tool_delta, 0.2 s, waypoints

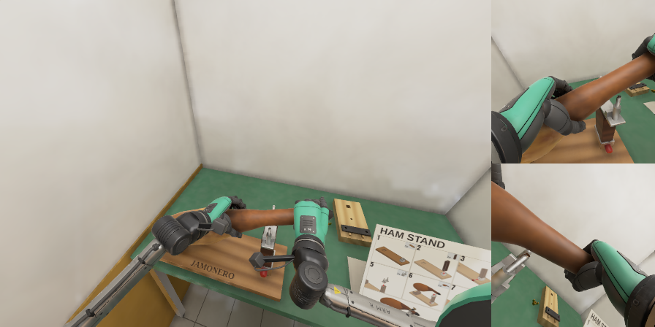R 168 422 344, 37 67 65, 2 -70 71, 0, tips 25 42 118, 19 50 123, 4 45 121, -13 53 121, -29 87 110. L -15 461 350, 55 82 16, -14 28 -95, 60, tips 15 -7 124, 20 -81 125, 4 -84 125, -13 -89 121, -27 -89 109. Base. Head -12 36. Camera 742, 0 59 81, 100 0 0

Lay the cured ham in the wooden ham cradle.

R499501498498500502500t501519492i500483492m500499500r500499500l501502499 L502495494479500498485t503458491i500522496m500513498r500506500l500502500 B500500500 E501499
